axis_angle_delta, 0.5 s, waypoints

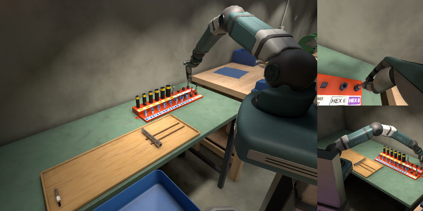R 539 -562 116, 1 1 -100, 62 -79 0, 0, tips 16 35 125, 16 56 126, 7 45 64. Base. Camera 147 557 554, 44 -75 -49, -87 -49 -3

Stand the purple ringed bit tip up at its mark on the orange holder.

position: 0.0 -0.2 -0.6; rotation: 0.43 -0.69 0.58 0.1; gripper: 0.0; thumb: 0.1 1.1 -0.3; index: 0.1 -1.0 -0.3; middle: 0.0 0.0 -0.1
base: 0.0 0.0 0.0
